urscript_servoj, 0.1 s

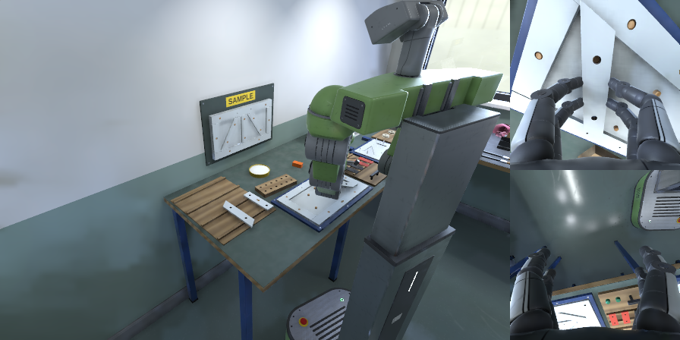R joints 80 -20 90 43 117 151 -53, 150 -602 129, 0 0 -100, 0 100 0, 126, tips 18 -74 147, 18 74 147, -18 74 147, -18 -74 147. L joints -52 29 4 81 119 149 128, 390 -195 39, 0 0 -100, -74 67 0, 33, tips 18 25 146, 18 -24 146, -18 -24 146, -18 25 146. Torso joints 685. Base. Camera -451 717 809, 76 -41 -51, -47 -88 0
servoj([1.4018, -0.3409, 1.5768, 0.7512, 2.0504, 2.6319, -0.9218]) # right
rq_move(0) # right
set_thumb([0.018, -0.074, 0.147]) # right
set_index([0.018, 0.074, 0.147]) # right
set_middle([-0.018, 0.074, 0.147]) # right
set_ring([-0.018, -0.074, 0.147]) # right
servoj([-0.9013, 0.4988, 0.0773, 1.4062, 2.0778, 2.6027, 2.2395]) # left
rq_move(189) # left
set_thumb([0.018, 0.025, 0.146]) # left
set_index([0.018, -0.024, 0.146]) # left
set_middle([-0.018, -0.024, 0.146]) # left
set_ring([-0.018, 0.025, 0.146]) # left
set_torso([0.685])
set_base([0.000, 0.000, 0.0000])

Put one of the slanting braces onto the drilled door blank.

servoj([-0.8992, 0.5050, 0.0693, 1.4006, 2.0892, 2.5890, 2.2574]) # left
rq_move(219) # left
set_thumb([0.018, 0.008, 0.140]) # left
set_index([0.018, 0.002, 0.137]) # left
set_middle([-0.018, 0.002, 0.137]) # left
set_ring([-0.018, -0.002, 0.136]) # left
set_base([0.000, 0.000, 0.0003])
